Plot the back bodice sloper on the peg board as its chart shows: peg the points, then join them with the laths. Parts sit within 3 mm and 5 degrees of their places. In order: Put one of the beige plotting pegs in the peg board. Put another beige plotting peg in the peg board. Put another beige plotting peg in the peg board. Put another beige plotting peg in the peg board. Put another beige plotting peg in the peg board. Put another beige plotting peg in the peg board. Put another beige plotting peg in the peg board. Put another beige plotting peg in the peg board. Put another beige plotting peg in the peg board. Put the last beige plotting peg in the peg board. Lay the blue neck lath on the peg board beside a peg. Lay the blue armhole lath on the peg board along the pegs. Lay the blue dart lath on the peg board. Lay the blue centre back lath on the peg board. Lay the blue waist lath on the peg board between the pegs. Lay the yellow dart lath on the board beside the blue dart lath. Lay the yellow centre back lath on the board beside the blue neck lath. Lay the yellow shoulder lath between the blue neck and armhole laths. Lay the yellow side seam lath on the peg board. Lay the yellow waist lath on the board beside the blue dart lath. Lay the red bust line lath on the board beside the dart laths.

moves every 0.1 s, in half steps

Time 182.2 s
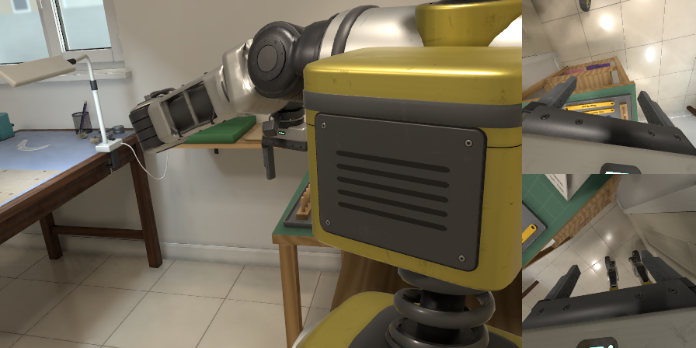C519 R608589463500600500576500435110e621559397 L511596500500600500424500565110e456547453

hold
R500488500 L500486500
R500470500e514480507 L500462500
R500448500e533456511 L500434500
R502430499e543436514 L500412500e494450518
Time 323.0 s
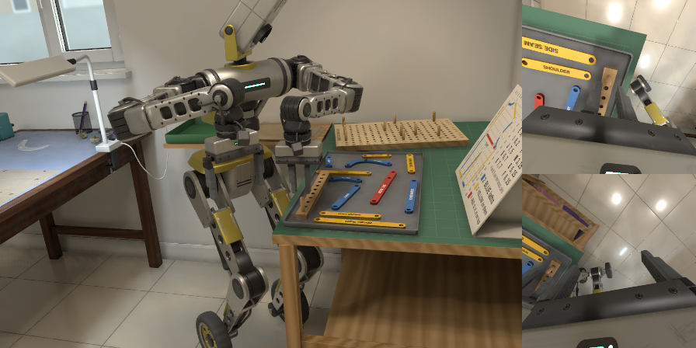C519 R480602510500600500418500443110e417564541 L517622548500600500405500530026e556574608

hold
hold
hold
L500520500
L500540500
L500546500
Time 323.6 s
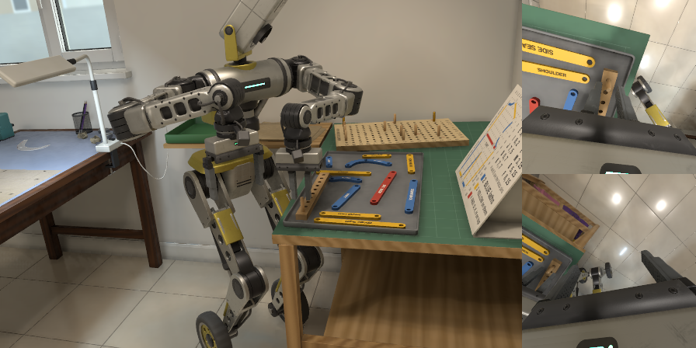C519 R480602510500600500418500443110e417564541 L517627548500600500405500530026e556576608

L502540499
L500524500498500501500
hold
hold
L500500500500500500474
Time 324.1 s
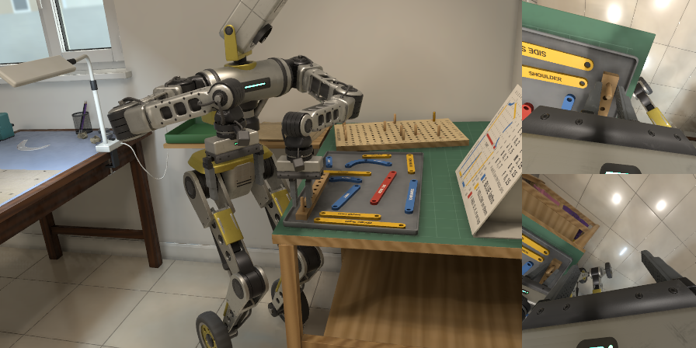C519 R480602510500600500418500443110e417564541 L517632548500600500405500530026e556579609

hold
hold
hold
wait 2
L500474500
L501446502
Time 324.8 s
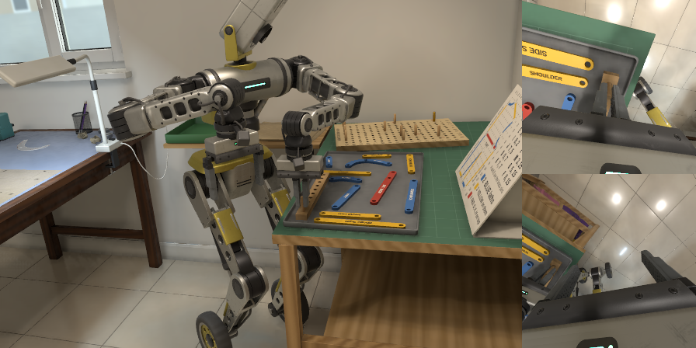C519 R480602510500600500418500443110e417564541 L517630548500600500405500530009e556578609

L512426514
L526420528
L547444549
L565476571e584490550
L574494582e590496563
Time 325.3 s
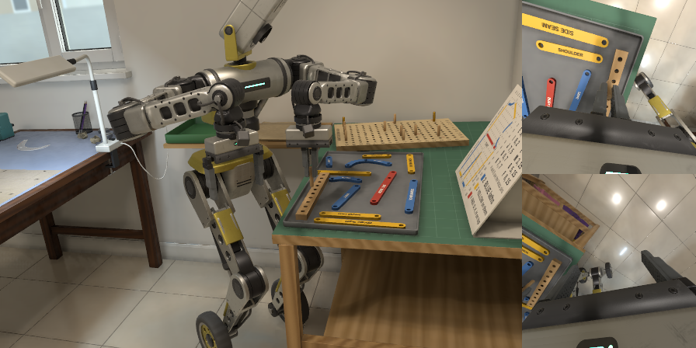C519 R480602510500600500418500443110e416564541 L526614559500600499405500530009e570571615

L575500583e586498571
L575502583e578502578
L575500583e569508583
L575502583e563510591
L575504583e557506596
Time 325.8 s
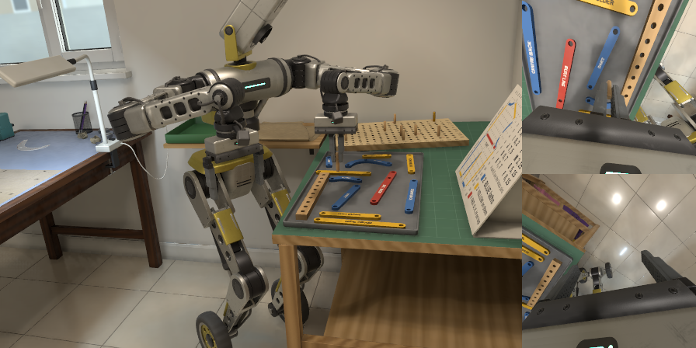C519 R480602510500600500418500443110e417564541 L547613581500600499405500530009e591572638

L575502583
L575502583
L575502583
L575502583
L575500583
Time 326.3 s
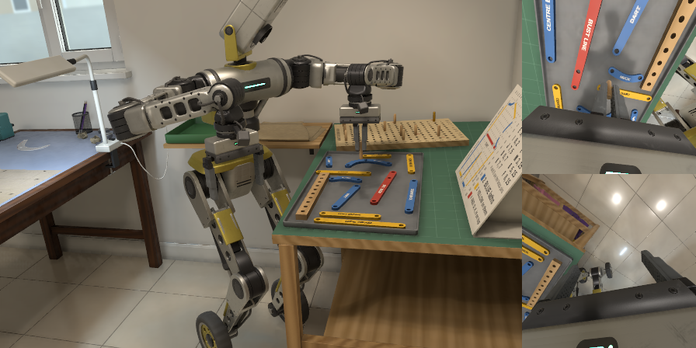C519 R480602510500600500418500443110e417564541 L567614604500600499405500530009e601572667

L575500583
L574500582
L574500582
L574500582
L574500582
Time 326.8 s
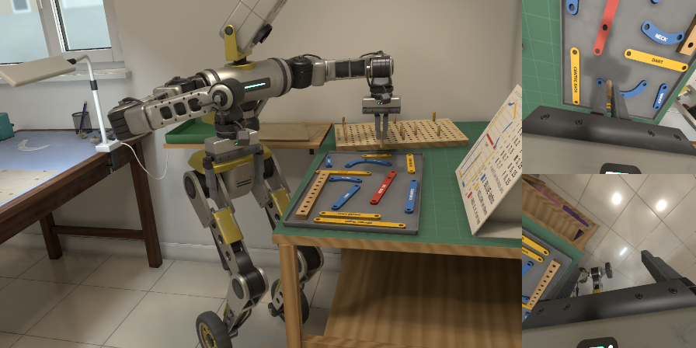C519 R480602510500600500418500443110e417564541 L585614625500600499405500530009e598568698

L574500582
L574500582
L574500582
L574500582
L575500583
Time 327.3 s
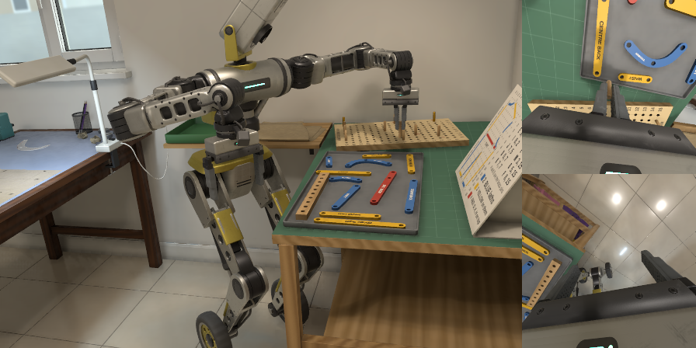C519 R480602510500600500418500443110e417564541 L607614650500600499405500530009e587562720

L574500582
L574500582e476494528
L575500580
L574500582
L574500582
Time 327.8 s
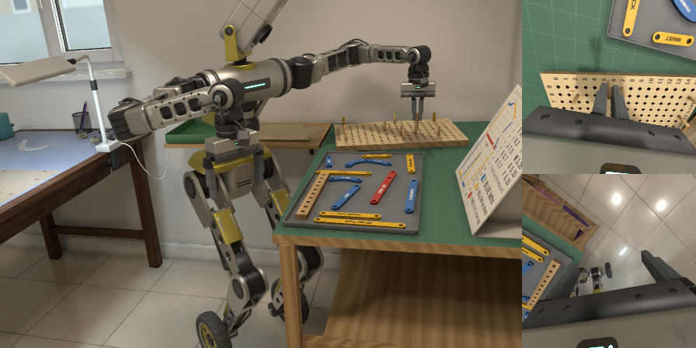C519 R480602510500600500418500443110e417564541 L628614673499600499405500530009e580560728

L574500582
L574502582
L574500582
L574500579
L574500579
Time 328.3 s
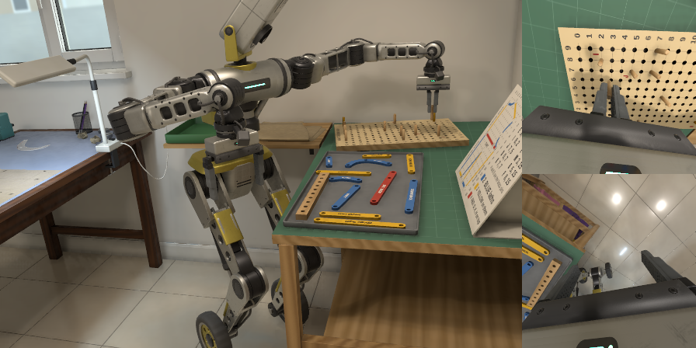C519 R480602510500600500418500443110e417564541 L648614696499600499405500530009e582560726

L573500577
L566502570
L557508559
L540524542
L526540525
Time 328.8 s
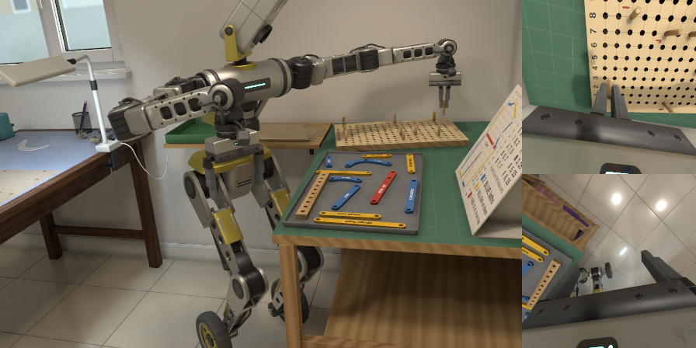C519 R480602510500600500418500443110e417564541 L663616714499600499405500530009e592565713

L515542511
L505534503
L500518500
hold
L500500500
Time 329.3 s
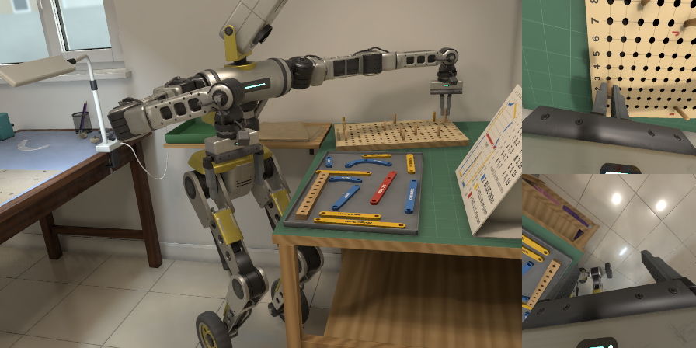C519 R480602510500600500418500443110e417564541 L665623716500600500405500530009e593567710

hold
hold
L500510497
L500518497
L502520499
L500520500
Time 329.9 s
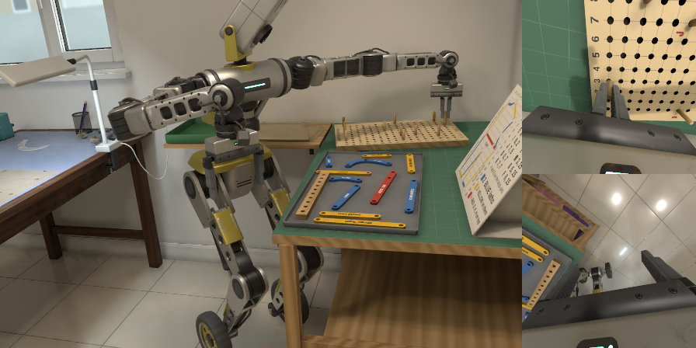C519 R480602510500600500418500443110e417564541 L665626716500600500405500530009e594568709

L500522500
L500524500
L500516500501500502500
hold
hold
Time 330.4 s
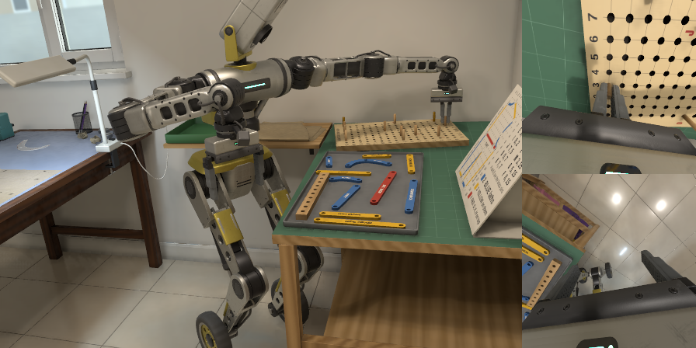C519 R480602510500600500418500443110e417564541 L665631715499600500405499530009e594570707

L500500500500500500517
hold
hold
hold
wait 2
L500474500
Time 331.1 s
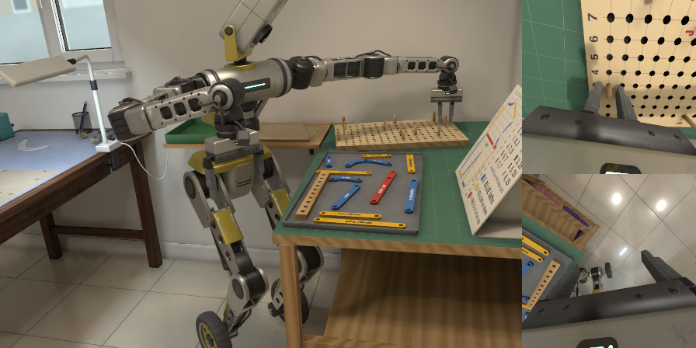C519 R480602510500600500418500443110e417564541 L665631715499600500405499530026e594570707

L497452497500498500500
L483456480500492500500
L469472463500486500500
L457482452500482500500
L443490435500478500500e463474555
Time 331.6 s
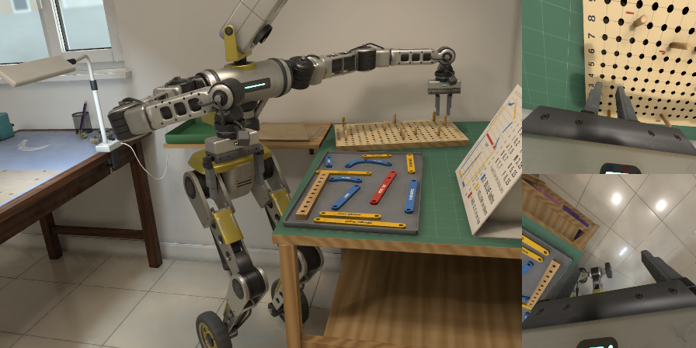C519 R480602510500600500418500443110e417564541 L660621709500600500402500521026e588563718

L430498423500472500503
L426500418498470501500
L426500418498468501500
L426500416498468501500
L426502416498470501500
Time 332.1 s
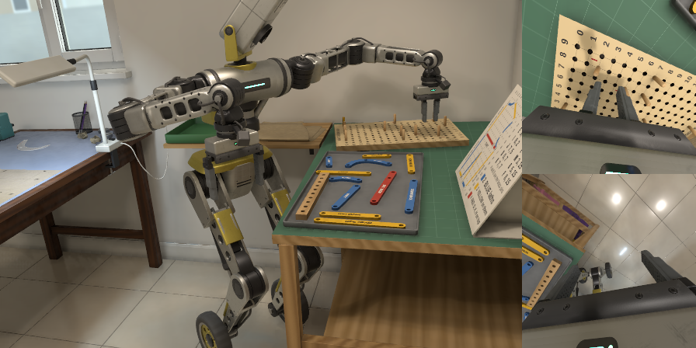C519 R480602510500600500418500443110e417564541 L640621687500600501400500493029e581558727

L426502416498470501500
L428500417498468501500
L429500416498468501500e511512491
L428500417498470501503e517518483
L426500416498470501500
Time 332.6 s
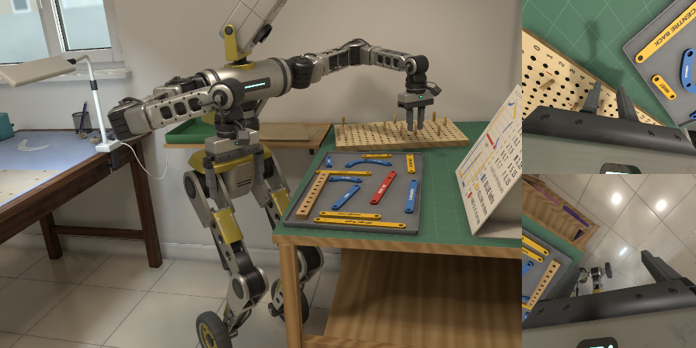C519 R480602510500600500418500443110e417564541 L621621664500600500406500465029e583560725

L426502418500470500500
L425500420500470500500
L424500422498468501500
L423500424498468501500
L420502426501468502500
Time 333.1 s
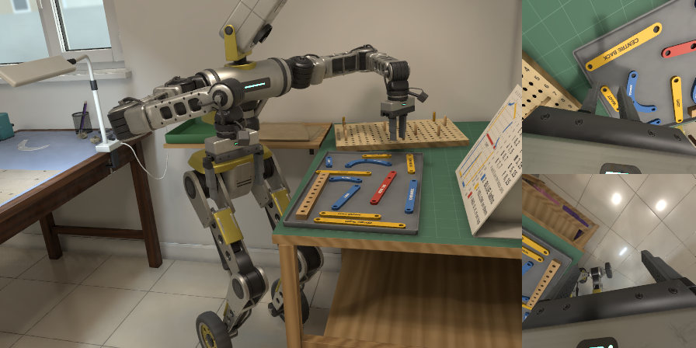C519 R480602510500600500418500443110e417564541 L602621644500600500419500442032e591565713

L417500426500470500500
L417500429498470501500
L415500433498468501500
L413500434500468500500
L410500437500470500500e515528396
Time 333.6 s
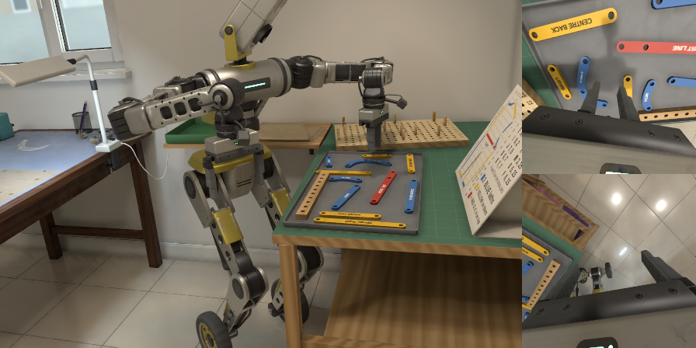C519 R480602510500600500418500443110e417564541 L577621622500600500441500419032e599575690

L413500443500470500500e506520395
L419500450500472500500
L430506457498476501500
L446518467498482501500
L462530477501488502500
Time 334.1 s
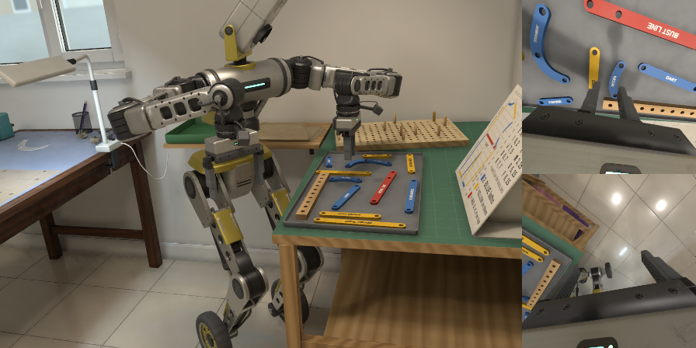C519 R480602510500600500418500443110e417564541 L557623609500600500461500408032e599580666

L480534488501494502500
L493530495
L499516498
hold
hold
hold
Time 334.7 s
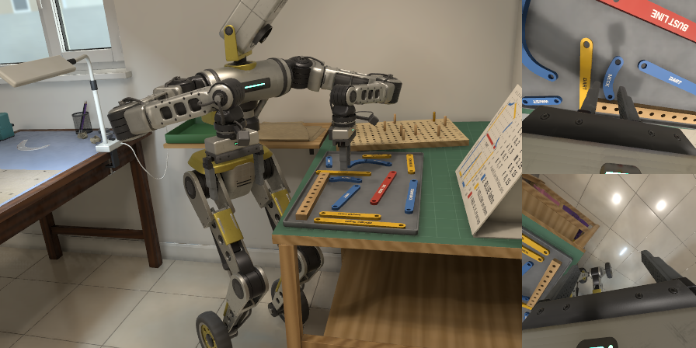C519 R480602510500600500418500443110e417564541 L554628607500600500464500407032e598584663

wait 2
L500502500
L500516500
L500530500
L500538500
L500538500
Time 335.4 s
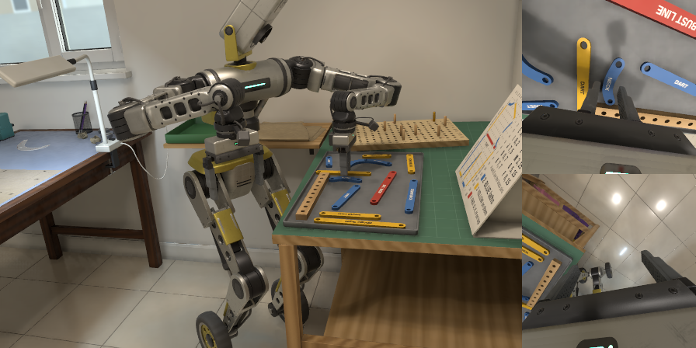C519 R480602510500600500418500443110e417564541 L554634607500600500464500407032e597586664

L500530500
L500520500
L500510500
L500504500
hold
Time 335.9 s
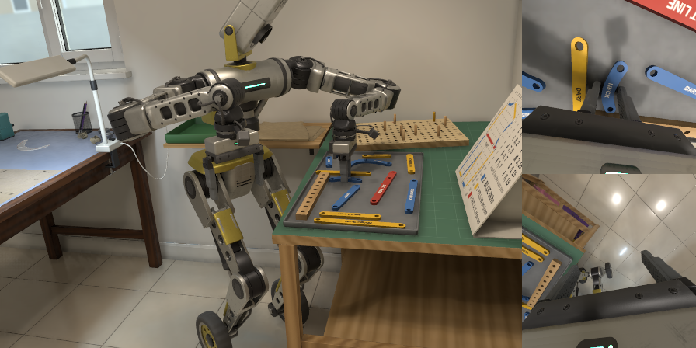C519 R480602510500600500418500443110e417564541 L554639607500600500464500407032e597588665

L500500500499500498468
hold
L500500500500500500500
hold
hold
hold
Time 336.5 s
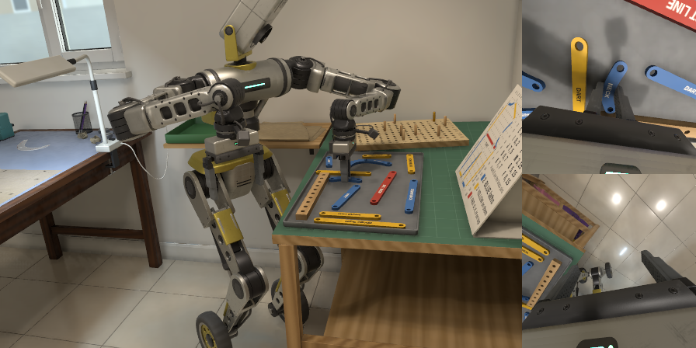C519 R480602510500600500418500443110e417564541 L554639607500600500464500407021e597588665

L500476500
L501448502
L507424505500496500500
L519416513500490500500
L549436530501480502500
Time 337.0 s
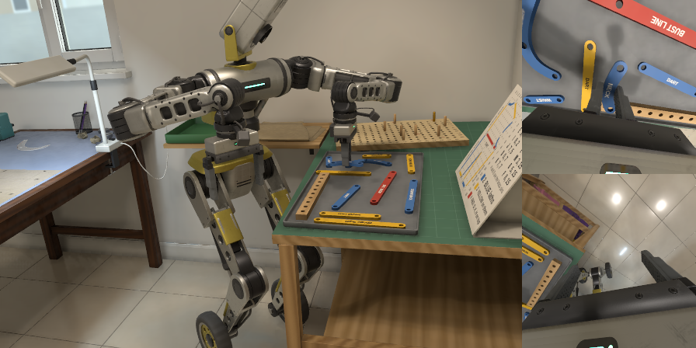C519 R480602510500600500418500443110e417564541 L556624608500600499467499406021e599582665

L575466546501468502500
L586486556500462500500
L587496560500460500500
L588500562502460499500
L588502564502460499500
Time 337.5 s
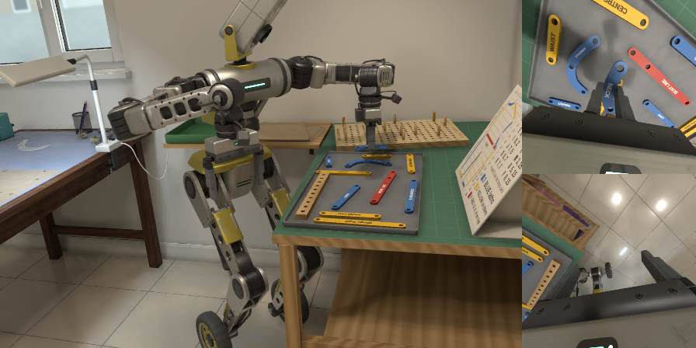C519 R480602510500600500418500443110e417564541 L578619624500600500501500400021e599574692

L585500567500458500500
L582500570500458500500
L577500573502460499500
L576500575502460499500
L574500579500460500500
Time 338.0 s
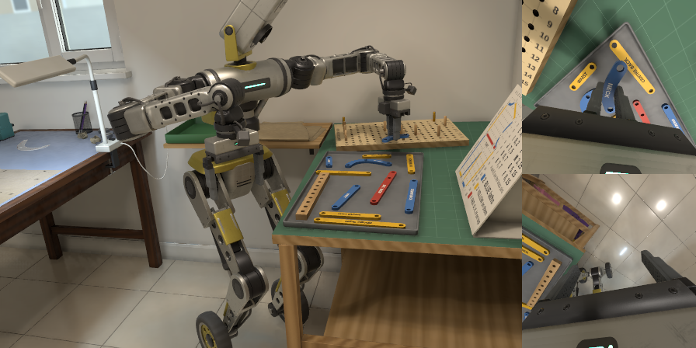C519 R480602510500600500418500443110e417564541 L600619643500600500540500408021e590564715

L571500581500460500500e463472555
L569500583502460499500e465480545
L567500582502460499500
L566500585500460500500
L565500587500458500500
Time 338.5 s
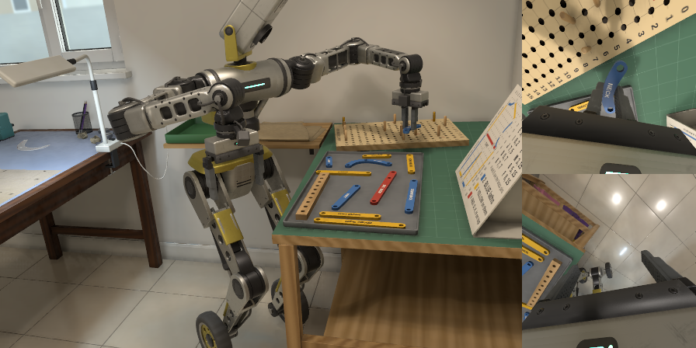C519 R480602510500600500418500443110e417564541 L619619666500600500571500430021e580558727

L563500588502458499500
L562500586502460499500
L562500586502460499500
L564500585500460500500e494502505
L564500585499460498500e503510500
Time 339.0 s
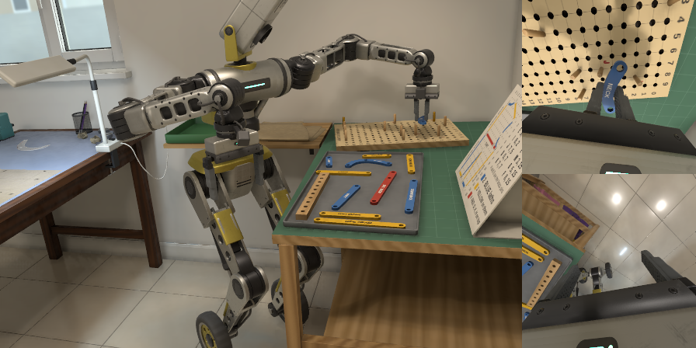C519 R480602510500600500418500443110e417564541 L636619691500600500593500463021e577555730

L562500586502460499500
L562500586502460499500
L561500582502462499500
L557500575502466499500
L551500567502468499500
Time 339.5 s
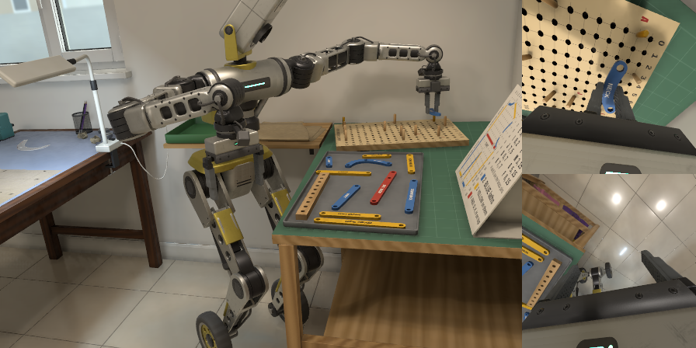C519 R480602510500600500418500443110e416564541 L653619714500600500600500499021e582558726

L543500555502474499500
L534502544502480499500
L522510529500486500500
L513518515500492500500
L505514506
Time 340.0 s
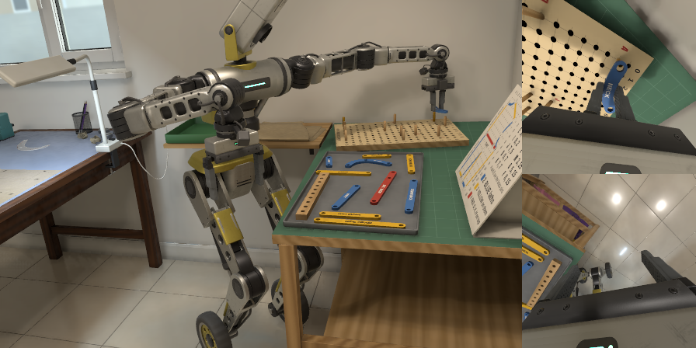C519 R480602510500600500418500443110e416564541 L660621724500600499599500516021e589563718

L501504502
hold
hold
hold
L500506497
L502510499
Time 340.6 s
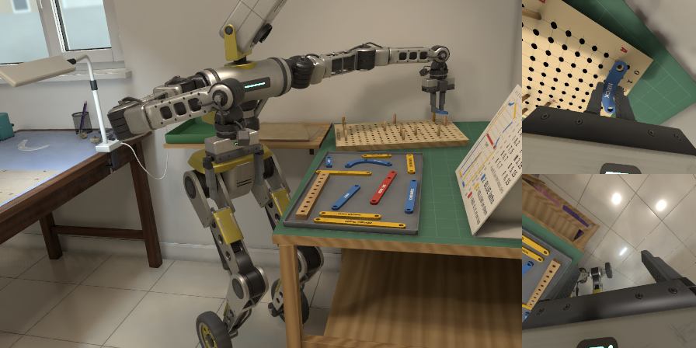C519 R480602510500600500418500443110e416564541 L661622725500600500599500516021e589563717

L500514500
L500520500
L500530500
L500538500
L501538502
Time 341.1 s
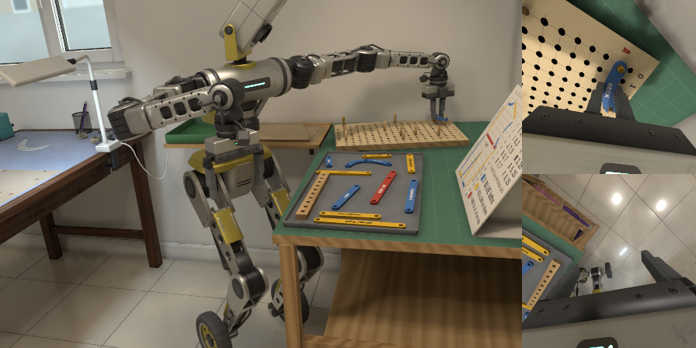C519 R480602510500600500418500443110e416564541 L661629725500600500599500516021e590565716

L500532500
L500518500
hold
hold
L500500500
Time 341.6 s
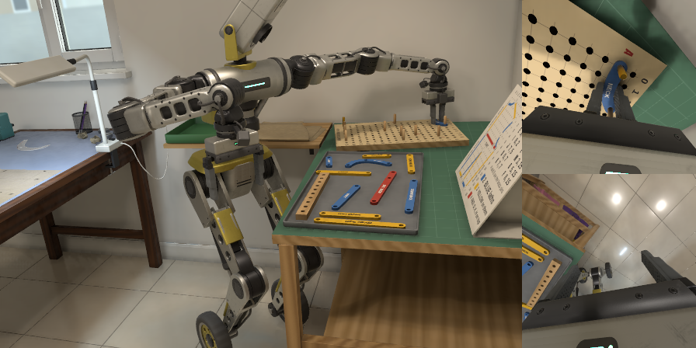C519 R480602510500600500418500443110e416564541 L661634725500600500599500516021e590566715

L500500500500500500510
hold
hold
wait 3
L500476500
L497450497500502500500
